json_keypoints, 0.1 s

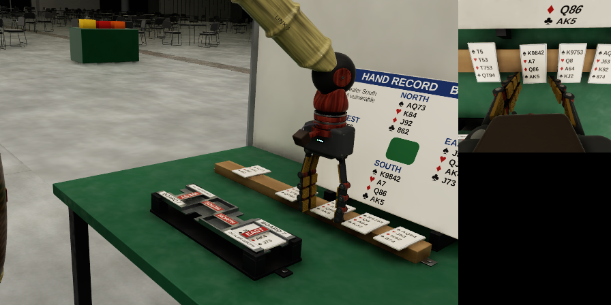R 730 -355 904, 5 0 -100, 2 -100 0, 67. Base. Camera -21 -907 1290, 63 72 -29, 76 -65 4
{"arm": {"points": [724.9, -355.4, 1024.1, 729.5, -311.4, 904.4, 731.3, -398.7, 904.2]}, "base": [0.0, 0.0, 0.000]}

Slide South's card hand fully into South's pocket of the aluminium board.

{"arm": {"points": [724.8, -355.1, 1024.2, 729.5, -319.5, 904.4, 730.9, -389.9, 904.2]}}
